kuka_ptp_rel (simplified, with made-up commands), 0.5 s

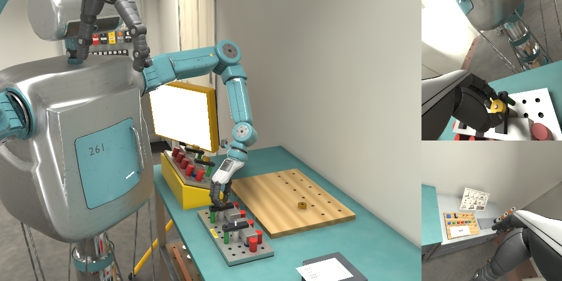R joints 126 40 -61 76 80 -115 34, 453 -280 661, 0 0 -100, 100 0 0, 96, tips 15 -12 123, 21 106 124, 4 106 125. L joints -65 110 19 114 135 -31 -99, 272 305 92, 0 0 -100, 8 100 0, 19, tips 17 -30 123, 24 -66 125, 6 -62 124. Torso joints 440. Base. Camera 896 -704 767, -51 78 -37, 84 54 -2

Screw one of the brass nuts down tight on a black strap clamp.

R: PTP_REL {A1 -0.43, A2 0.24, A3 0.03, A4 0.89, A5 0.14, A6 0.13, A7 0.57}
L: PTP_REL {A1 -2.13, A2 12.81, A3 -1.36, A4 -5.65, A5 9.72, A6 -8.30, A7 -21.91}
L: GRIP(4.4)
L: SET_index({index_x -0.2, index_y 0.9, index_z 0.1})
SET_torso({t1 3.1})
